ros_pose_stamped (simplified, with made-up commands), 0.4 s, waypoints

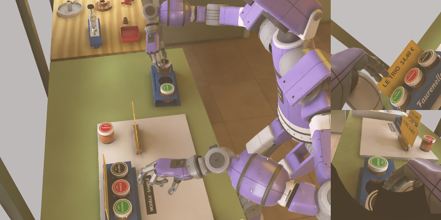R 405 -390 92, -34 16 -93, 41 91 1, 50, tips 15 13 124, 23 78 125, 6 78 125, -10 43 56. L 521 277 169, 42 7 -91, -86 35 -37, 76, tips 15 -1 125, 24 -92 125, 6 -93 126, -10 -40 66. Base. Camera 584 834 1069, -11 -69 -72, -99 15 1
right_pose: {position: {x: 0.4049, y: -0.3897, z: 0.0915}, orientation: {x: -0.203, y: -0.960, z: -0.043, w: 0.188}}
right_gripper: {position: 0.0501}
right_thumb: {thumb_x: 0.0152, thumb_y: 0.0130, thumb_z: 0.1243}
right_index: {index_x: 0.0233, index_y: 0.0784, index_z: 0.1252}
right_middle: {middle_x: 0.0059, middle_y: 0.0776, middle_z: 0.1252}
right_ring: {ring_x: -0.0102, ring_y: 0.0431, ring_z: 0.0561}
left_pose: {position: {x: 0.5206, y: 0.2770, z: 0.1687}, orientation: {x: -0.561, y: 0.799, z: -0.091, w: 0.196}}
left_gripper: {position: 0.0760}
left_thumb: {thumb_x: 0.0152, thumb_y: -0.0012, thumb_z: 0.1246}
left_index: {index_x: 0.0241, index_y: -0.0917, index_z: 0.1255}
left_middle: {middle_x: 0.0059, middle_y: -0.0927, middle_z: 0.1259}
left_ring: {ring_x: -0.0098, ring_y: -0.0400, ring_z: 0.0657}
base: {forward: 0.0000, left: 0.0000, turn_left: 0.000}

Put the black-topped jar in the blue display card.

right_pose: {position: {x: 0.4048, y: -0.3897, z: 0.0671}, orientation: {x: -0.203, y: -0.960, z: -0.042, w: 0.188}}
right_gripper: {position: 0.0355}
right_thumb: {thumb_x: 0.0181, thumb_y: 0.0461, thumb_z: 0.1164}
right_index: {index_x: 0.0217, index_y: 0.0615, index_z: 0.1222}
right_middle: {middle_x: 0.0059, middle_y: 0.0617, middle_z: 0.1202}
right_ring: {ring_x: -0.0102, ring_y: 0.0429, ring_z: 0.0562}
left_pose: {position: {x: 0.5202, y: 0.2769, z: 0.1687}, orientation: {x: -0.561, y: 0.799, z: -0.092, w: 0.196}}
left_gripper: {position: 0.0763}
left_thumb: {thumb_x: 0.0153, thumb_y: -0.0005, thumb_z: 0.1245}
left_index: {index_x: 0.0241, index_y: -0.0919, index_z: 0.1255}
left_middle: {middle_x: 0.0058, middle_y: -0.0929, middle_z: 0.1259}
left_ring: {ring_x: -0.0098, ring_y: -0.0401, ring_z: 0.0650}
base: {forward: -0.0001, left: 0.0000, turn_left: 0.000}
